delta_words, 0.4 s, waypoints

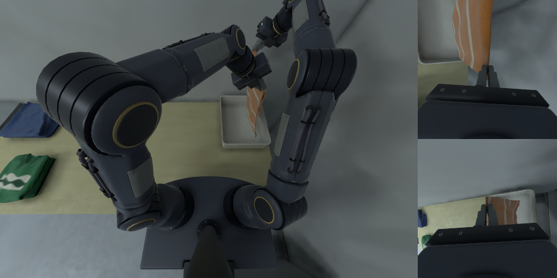R 210 360 653, -33 83 45, 93 37 -2, 4. L 194 361 411, 66 73 19, 74 -67 -2, 4. Base. Head 0 62. Camera 813, 0 88 47, 100 0 0

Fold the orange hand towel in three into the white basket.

R right 3 down 1 away 1 tipaway 0 close 1 L right 2 down 1 away 1 tipaway 0 close 1 B500500500
